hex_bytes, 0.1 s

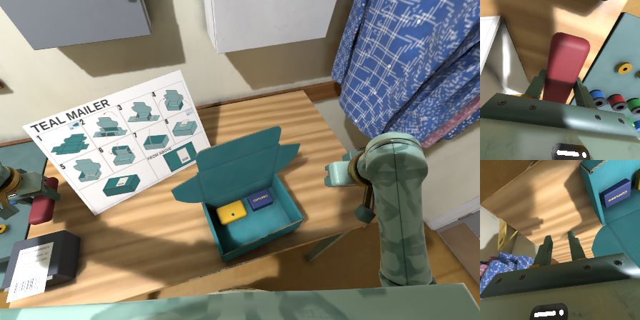R 242 483 279, -2 93 37, -100 0 -6, 31. L -573 595 280, -6 99 13, -95 -1 -31, 52. Base. Camera 1456, 0 82 58, 100 0 0

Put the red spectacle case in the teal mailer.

800800800800800800B8E8CE7C66DD88180884495D800800800
